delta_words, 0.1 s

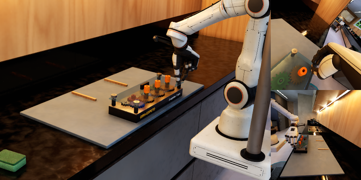R 253 623 1832, -1 100 1, 51 0 86, 16, tips 21 48 176, 34 85 178, 9 86 177, -14 57 87, -30 57 78. Base. Camera 736, 2 36 93, 100 -5 0

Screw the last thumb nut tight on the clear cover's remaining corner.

R left 1 up 1 away 2 cw 27 tipright 1 close 15t502513496i498492497m500493498r500501496l500501497 B500500500
